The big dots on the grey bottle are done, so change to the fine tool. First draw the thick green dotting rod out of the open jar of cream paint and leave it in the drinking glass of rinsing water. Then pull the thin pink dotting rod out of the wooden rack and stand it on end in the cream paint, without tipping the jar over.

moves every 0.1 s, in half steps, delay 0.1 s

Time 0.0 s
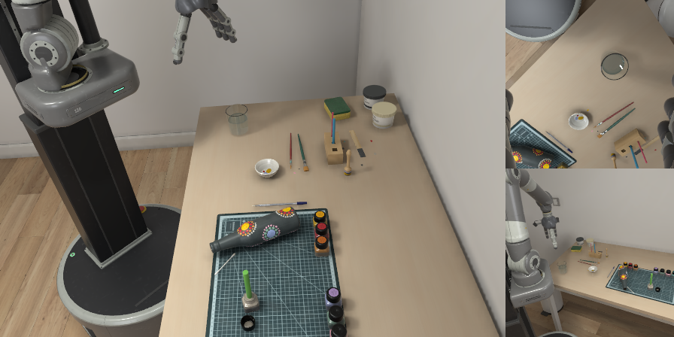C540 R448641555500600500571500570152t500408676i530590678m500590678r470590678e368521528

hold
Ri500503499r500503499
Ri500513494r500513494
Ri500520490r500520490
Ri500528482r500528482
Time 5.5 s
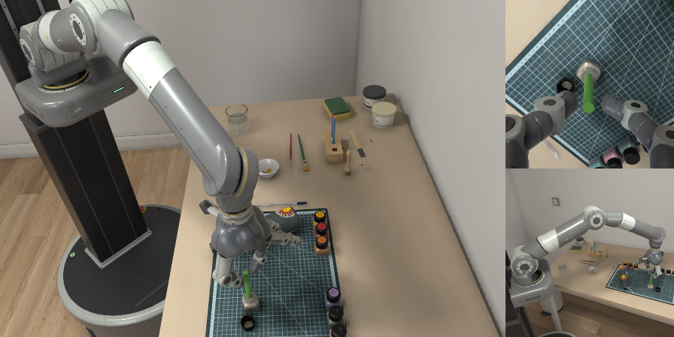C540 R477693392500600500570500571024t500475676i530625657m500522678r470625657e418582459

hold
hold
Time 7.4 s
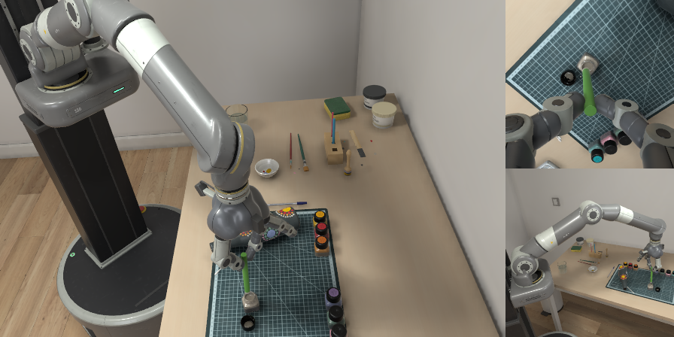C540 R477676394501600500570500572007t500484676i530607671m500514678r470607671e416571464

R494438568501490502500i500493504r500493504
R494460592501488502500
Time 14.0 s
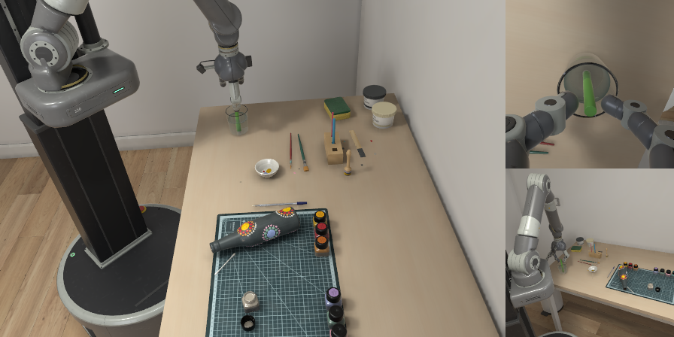C540 R465694562499600506486494599023t500476676i530615665m500522678r470615665e417543531

R500490500i500505495r500505495
R500474500i500505496r500505496
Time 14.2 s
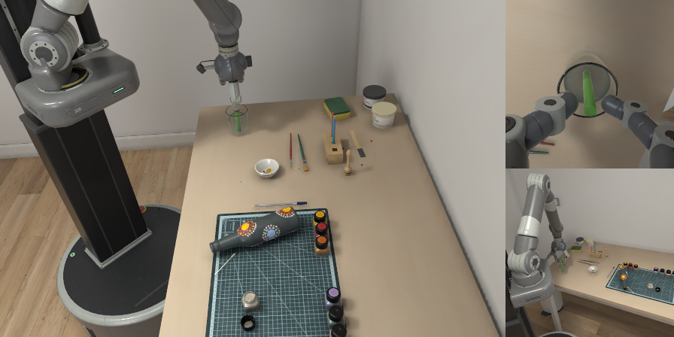C540 R465693562499600506486494599024t500476676i530616664m500522678r470616664e417543531

R503452498500498500500
R511432495500494500500
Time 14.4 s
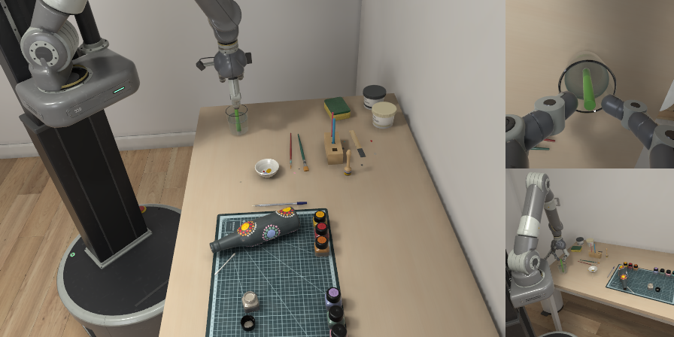C540 R465690562499600506486494599024t500475676i530617664m500522678r470617664e416542531

R534430486500490500500i500505496r500505496
R563446475498484501500i500505496r500505496
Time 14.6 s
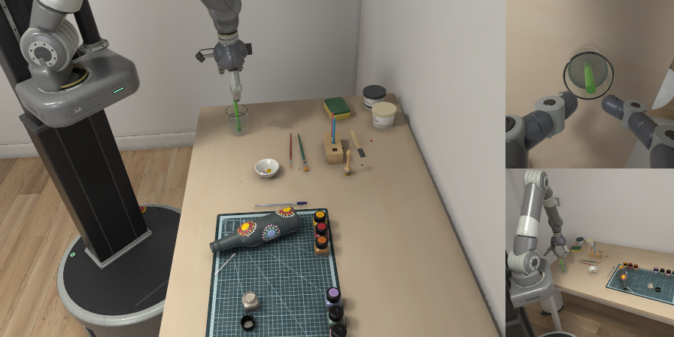C540 R469680560500600505482495598024t500475676i530620662m500522678r470620662e410537528

R583470466498480501500i500505496r500505496e527518486
R593490461497476500500i500503497r500503497
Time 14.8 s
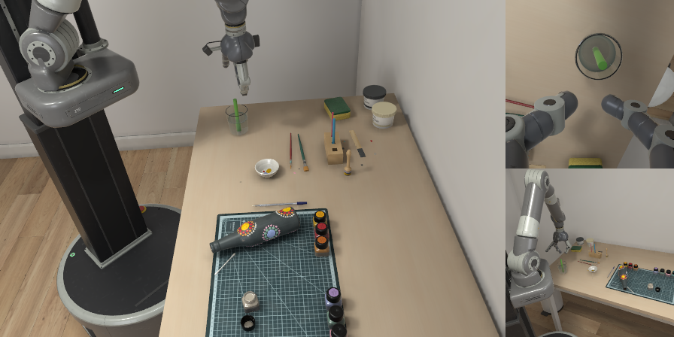C540 R475677558499600505476495597024t500475676i530622660m500523678r470622660e411538527

R594498460497474500500
R594500460497474500500
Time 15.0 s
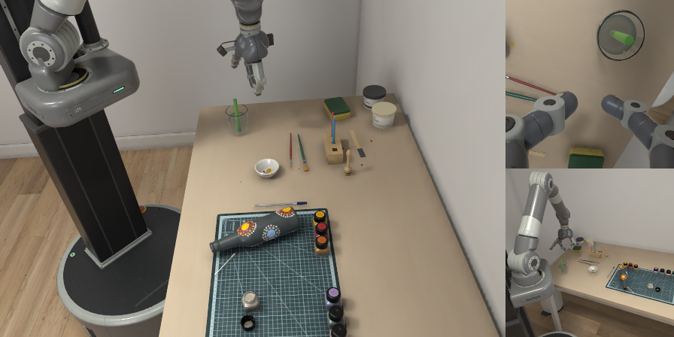C540 R488676552498600504465496594024t500475676i530624658m500523678r470624658e418543524

R594502460498472497500
R594502460498472497500
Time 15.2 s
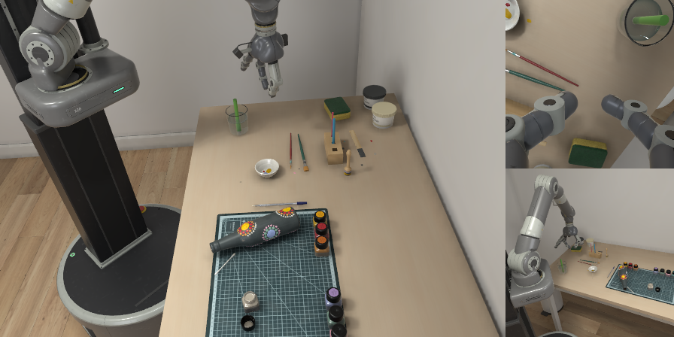C540 R498676548498600503455497589024t500475676i530624657m500522678r470624657e424549522

R593500461498472497500
R594500460498474497500
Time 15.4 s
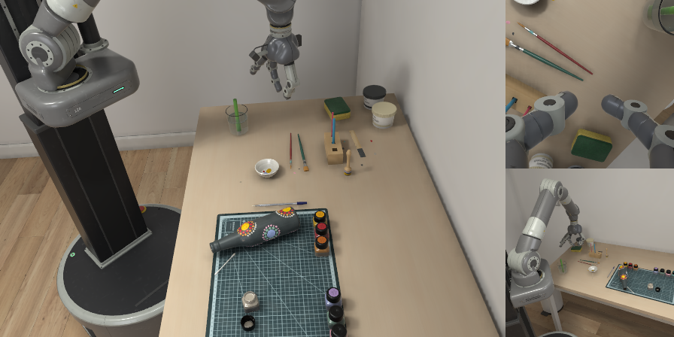C540 R506676545498600502448497585024t500475676i530624657m500522678r470624657e427552521

R594500460498474497500
R593502461499476498500
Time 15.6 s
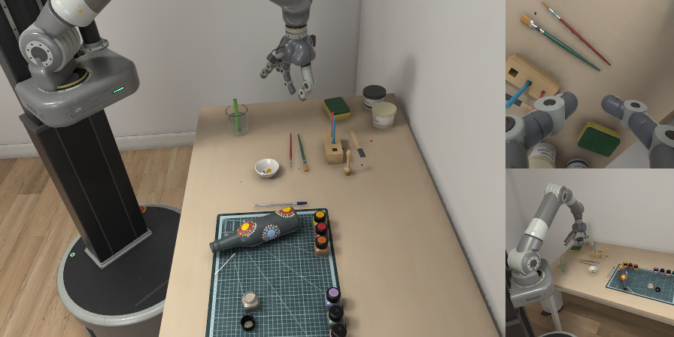C540 R517676540499600501439498579024t500475676i530624657m500523678r470624657e432558519

R589508464499480498500
R583516466498484497500
